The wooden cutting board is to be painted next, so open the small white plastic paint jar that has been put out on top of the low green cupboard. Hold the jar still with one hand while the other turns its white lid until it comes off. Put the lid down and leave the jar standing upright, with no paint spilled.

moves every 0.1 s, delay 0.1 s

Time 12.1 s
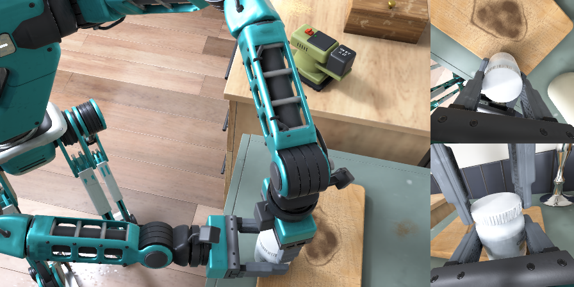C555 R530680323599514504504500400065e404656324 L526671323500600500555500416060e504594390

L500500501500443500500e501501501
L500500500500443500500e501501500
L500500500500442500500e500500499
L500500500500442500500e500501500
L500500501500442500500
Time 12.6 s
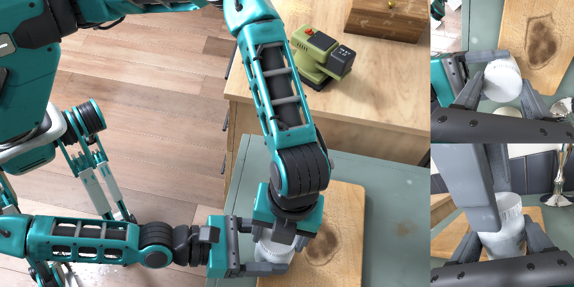C555 R530680323599514504504500400065e404656323 L526671323500600500600500499060e504594390

L500500501500442500500e500499500
L500500500501443500500e501502500
L500500501501443501500
L500500501500442500500e500500500
L499500501500442500500e501501501
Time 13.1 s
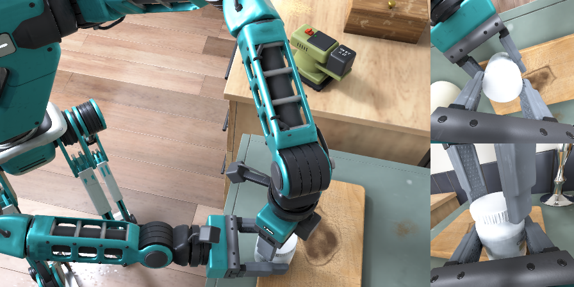C555 R530680323599514504504500400065e404656323 L526671323500600500547500588060e504594390

L499500500500442500500e500500500
L499500500500442500500e500500499
L499500500500443501500e500501499
L500500500500443501500e500501500
L500500500500442500500e500500500
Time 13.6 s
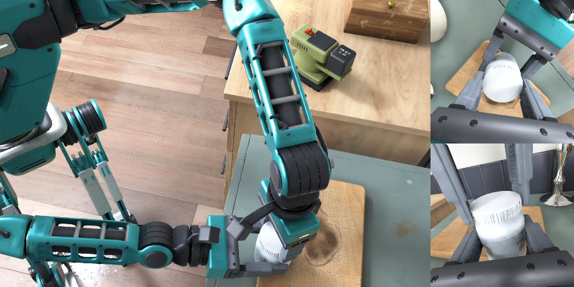C555 R530681323599514504504500400065e403656323 L526671323500600500435500576060e504594390

L499500500500442500500e500500500
L500500500500447500500
L500500500500456500500e500500500
L500497500500471500500
L500493501500487500500
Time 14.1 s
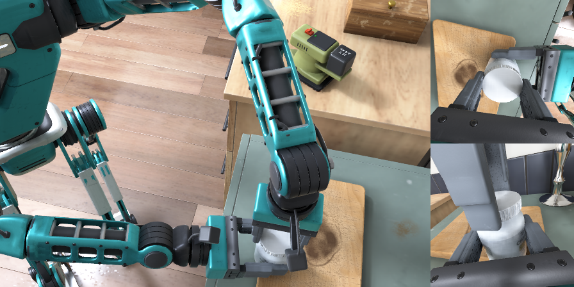C555 R530680323599514504504500400065e404656323 L526670323500600500401500510060e504594390

L500491500
hold
hold
hold
L502495506
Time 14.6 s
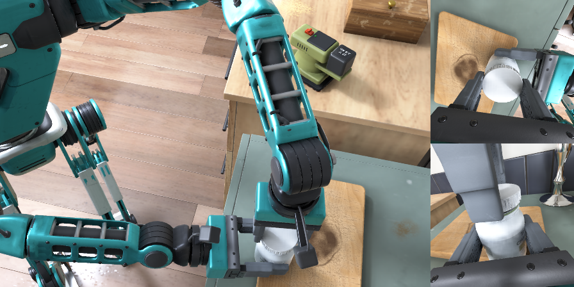C555 R530680323599514504504500400065e404656324 L526668323500600500400500508060e503593390

L505491514
L510491527
L514495539500499501500
L517503546
L517512546
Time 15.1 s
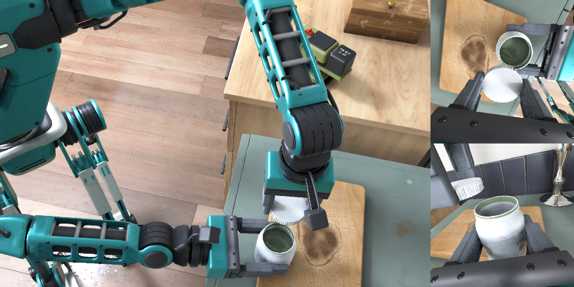C555 R530680323599514504504500400065e404656324 L533666342500600500400500507060e507591406

L514525538
L511535530501499500500
L507542519
L503544509
L501535503
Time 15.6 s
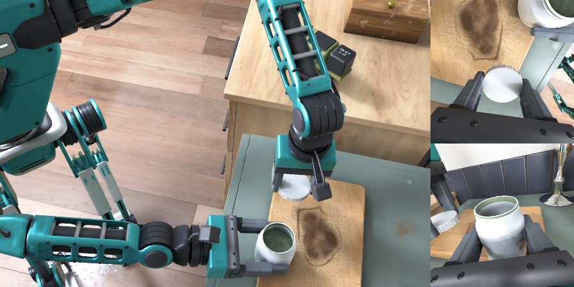C555 R530680323599514504504500400065e404656324 L537687354499600501400499506060e511598414

L501522501e501504493
L500511500e499499494
L500506499499500499516
L500503500
hold
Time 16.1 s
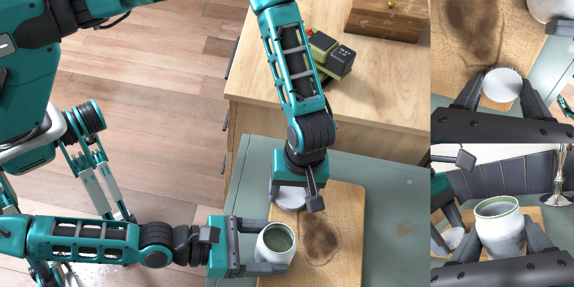C555 R530680323599514504504500400065e404656324 L537691354500600500400500506060e511599412

L500501500
hold
hold
hold
hold
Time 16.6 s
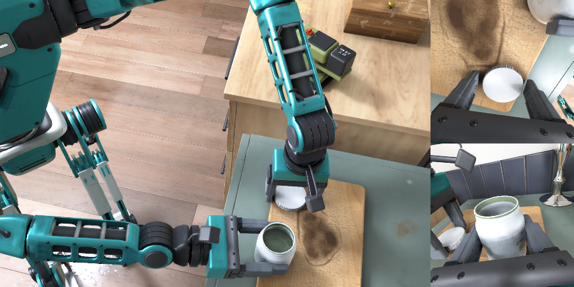C555 R530680323599514504504500400065e404656324 L537691354501600500400501506076e511599412

L500489500500499501518
L499476500
L499458496
L497447491
L491447476
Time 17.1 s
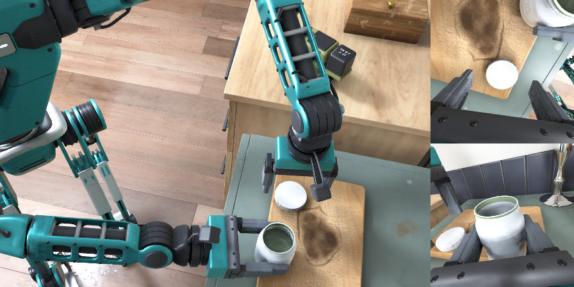C555 R530680323599514504504500400065e404656324 L536672351500600499400500505094e509593415

L485457462501499500500
L482475451
L481491449
L483505456
L487514466e497515471
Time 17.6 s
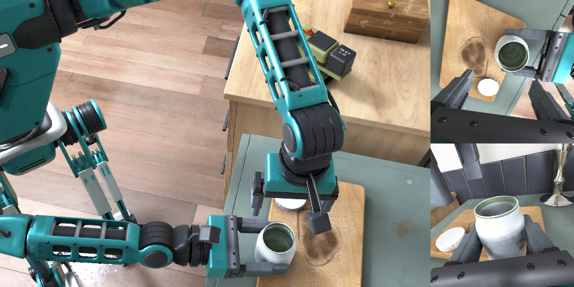C555 R530680323599514504504500400065e404656324 L527664326500600501400500504094e503589394

L494521481499499500500e503518485
L499524495499499500492
L500522500
L500519500
L500514500
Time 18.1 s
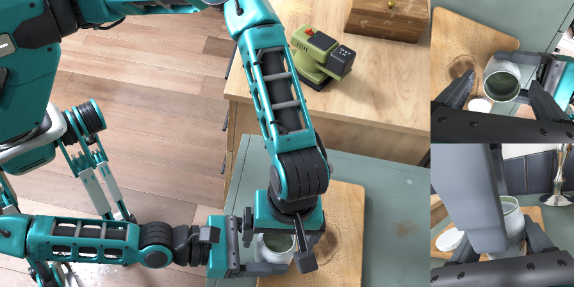C555 R530680323599514504504500400065e404656324 L526675323500600500400500504086e504596389

L500508501500500500464
L500503501
hold
L500500500
hold
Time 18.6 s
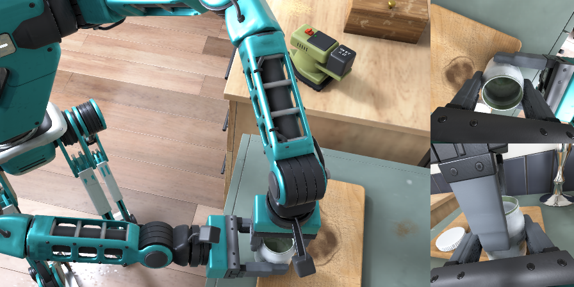C555 R530680323599514504504500400065e404656324 L526677323500600500400500503064e505597389

hold
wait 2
R500500500500500500515
hold
L500500500
R500500500
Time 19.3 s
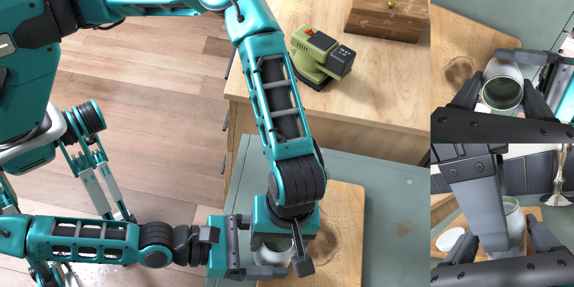C555 R530680323599514504504500400080e404656324 L526677323500600500400500504064e505597389

R496500500500500500514 L502498501
R490500500 L504495502
R480500500 L511491505
R469498500 L519490509
R461495498e459538491 L526492514
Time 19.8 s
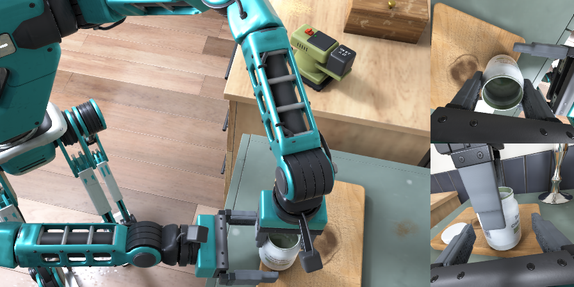C555 R519680323599514504504500400094e393667319 L532674326500600500400500504064e505597391

R459492497e459534494 L531495516
R460490498 L532499516
R462488499 L529503514
R469487500 L521506511
R479490501 L511507506
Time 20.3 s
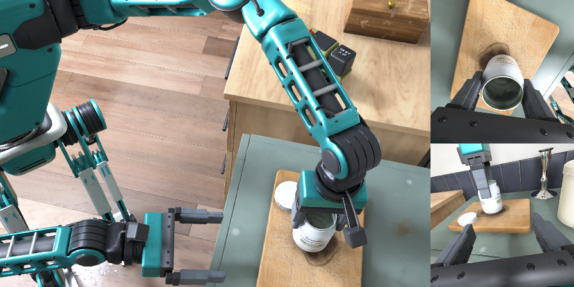C555 R500674322599514504504500400094e374680316 L546675334499600500400499504064e508602394

R489494501 L505506502
R496498500 L502504501
L500502500500500500520
hold
hold
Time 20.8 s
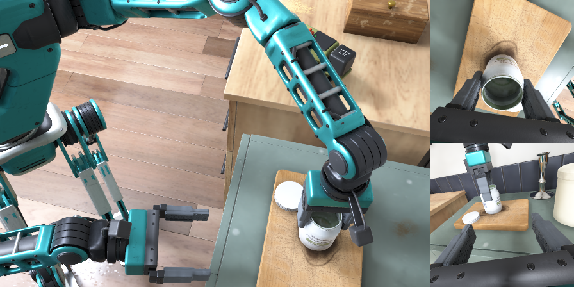C555 R497673322599514504504500400094e371681315 L547677334500600500400500503073e509603394

hold
hold
hold
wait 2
L500492500500500500510
L500480500
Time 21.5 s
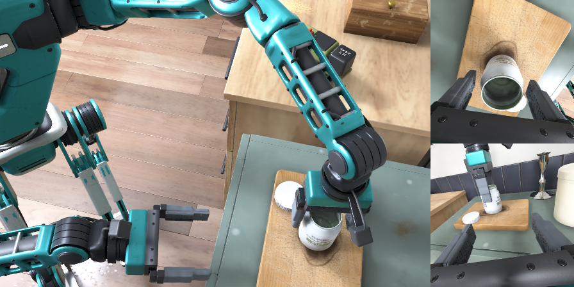C555 R497673322599514504504500400094e371681315 L547676334500600500400500503084e508603394

L500465500
L500454500
L500450500
L500452500
L500463500
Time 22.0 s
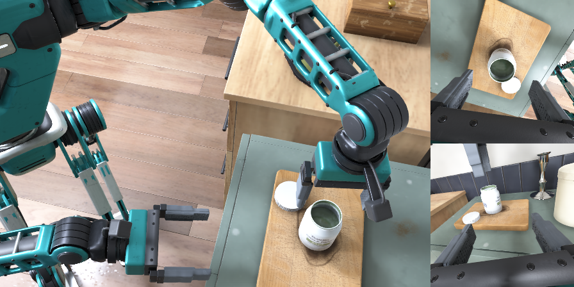C555 R497673322599514504504500400094e371681315 L547652334500600500400500503094e505594395

L500476500
L500489500
hold
hold
hold
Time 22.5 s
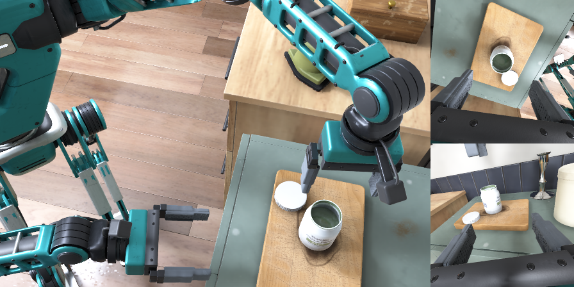C555 R497673322599514504504500400094e371681315 L547646334500600500400500504094e504592394

hold
hold
hold
hold
hold
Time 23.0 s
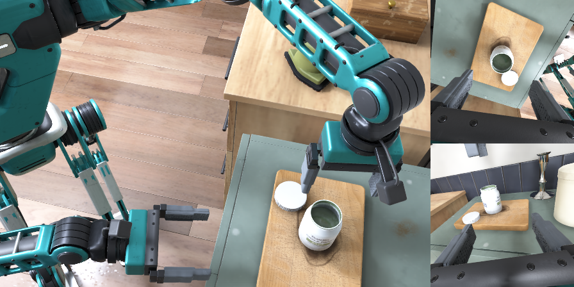C555 R497673322599514504504500400094e371681315 L547646334500600500400500503094e504592394

done
